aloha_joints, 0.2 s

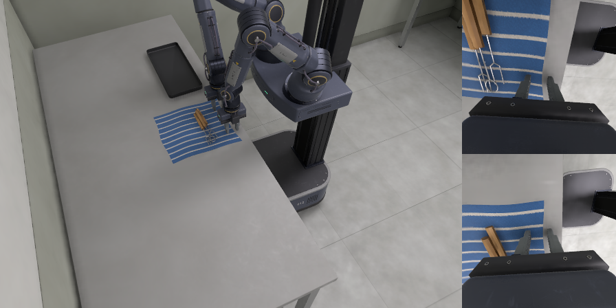R joints -8 59 18 114 -69 37 -5, 367 -35 13, 0 0 -100, -100 0 0, 34. L joints -20 52 -11 120 -43 16 -34, 365 114 13, 0 0 -100, -100 0 0, 34. Torso joints 580. Base. Camera 753 1097 1195, -22 -57 -79, -92 38 -2
[-0.351, 0.915, -0.188, 2.103, -0.752, 0.285, -0.599, 0.31, -0.143, 1.038, 0.306, 1.987, -1.210, 0.642, -0.092, 0.31, 0.580, 0.000, 0.000, 0.000]

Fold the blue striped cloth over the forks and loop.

[-0.347, 0.921, -0.190, 2.099, -0.753, 0.282, -0.600, 0.31, -0.142, 1.043, 0.305, 1.982, -1.210, 0.642, -0.096, 0.31, 0.579, 0.000, 0.000, 0.000]
